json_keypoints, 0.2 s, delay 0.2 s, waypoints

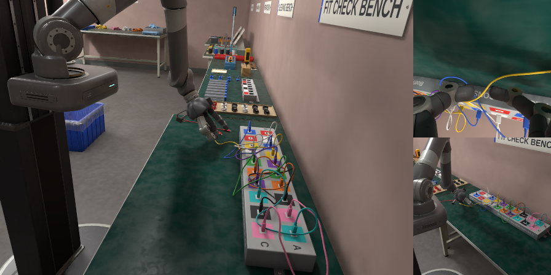R 484 306 798, 60 -17 -78, 3 98 -20, 22, tips 0 -24 158, 30 125 157, 0 21 160, -30 124 157. Base. Camera 689 -799 1280, -20 90 -39, 97 24 6
{"arm": {"points": [411.3, 326.3, 891.6, 483.3, 285.2, 802.4, 484.4, 326.2, 794.2], "thumb": [0.0, -23.8, 157.9], "index": [30.3, 124.6, 156.6], "middle": [0.0, 21.4, 160.4], "ring": [-30.3, 124.4, 156.5]}, "base": [0.0, 0.0, 0.000]}

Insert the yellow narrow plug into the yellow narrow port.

{"arm": {"points": [393.7, 315.8, 889.9, 466.7, 274.0, 801.8, 467.8, 315.0, 793.2], "thumb": [0.0, -24.6, 158.6], "index": [30.3, 123.5, 158.6], "middle": [0.0, 21.9, 160.5]}, "base": [0.0, 0.0, 0.001]}
